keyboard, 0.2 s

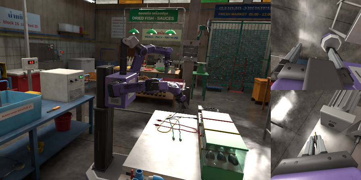R 448 470 1516, 59 77 23, 36 0 -93, 13. L 329 245 1936, 0 100 0, -25 0 -97, 94. Base. Camera 1357, 1 22 97, 100 -5 0

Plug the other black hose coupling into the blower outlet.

R> d2 f1 s5 e8 x13
